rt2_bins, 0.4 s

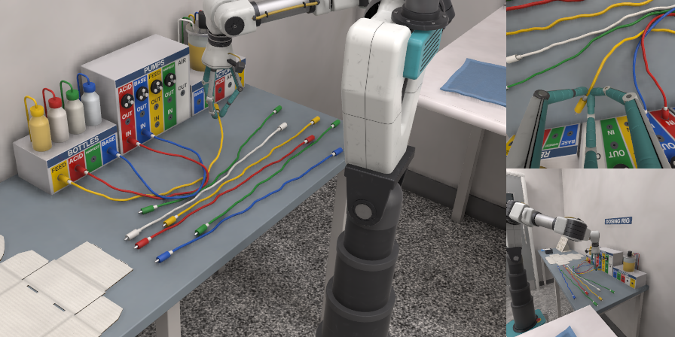R 540 -346 870, 5 -1 -100, 79 62 3, 2, tips 0 -13 200, 5 2 201, -3 3 200. Base. Camera -275 1092 1795, 37 -75 -55, -89 -46 3

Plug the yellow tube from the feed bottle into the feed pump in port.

0 146 150 119 124 126 186 251 128 128 128 128 128 128 128 128 128 128 128 128
